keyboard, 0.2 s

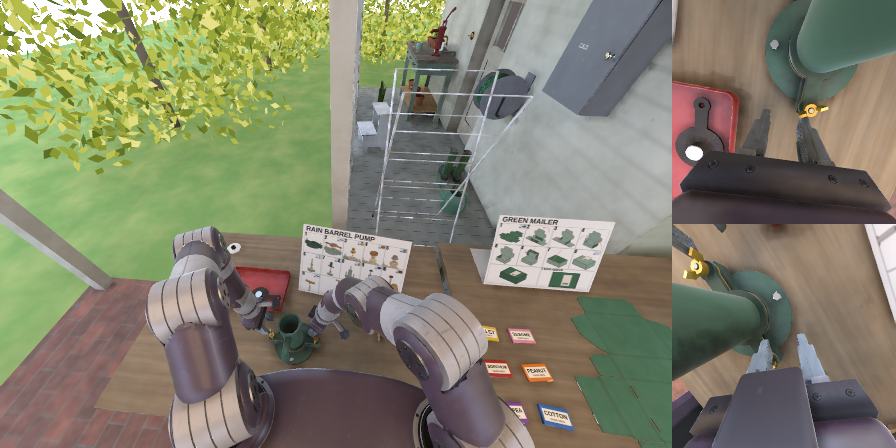R -74 898 339, -31 95 3, 46 13 88, 38. L -249 896 348, 22 97 -3, -10 0 -100, 38. Base. Camera 956, 0 72 69, 100 0 0

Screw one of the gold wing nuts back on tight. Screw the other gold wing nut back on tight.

R> d18 x1 L> d17 w6 x1
